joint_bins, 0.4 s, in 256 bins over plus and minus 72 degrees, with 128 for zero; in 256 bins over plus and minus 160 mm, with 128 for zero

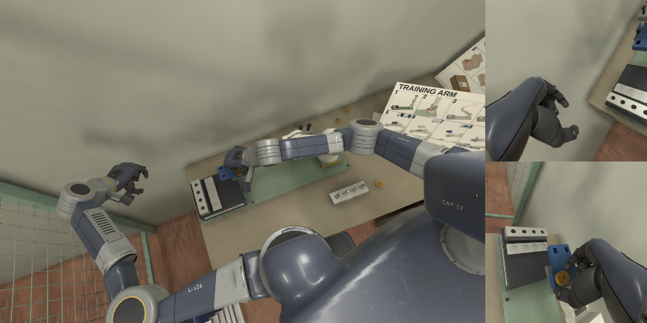R joints -21 61 -63 72 31 -73 35, 422 249 284, 0 -1 -100, 68 73 0, 17, tips 14 24 124, 15 69 125, 7 44 66, -10 42 58, -22 40 52. L joints 82 91 -91 55 124 -70 -62, 473 559 363, 0 0 -100, -87 50 0, 21, tips 15 -22 124, 15 -72 125, 6 -43 74, -10 -40 66, -22 -39 60. Torso joints 708. Base. Camera 98 245 1065, 41 -3 -91, -34 -93 -13

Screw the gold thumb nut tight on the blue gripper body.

132 136 132 105 189 137 27 47 128 128 128 128 129 128 127 127 131 128 127 130 128 127 130 128 128 128 128 128 128 128 57 128 128 128 128 128 128 128 128 128 128 128 128 128 128 128 128 128 128 128
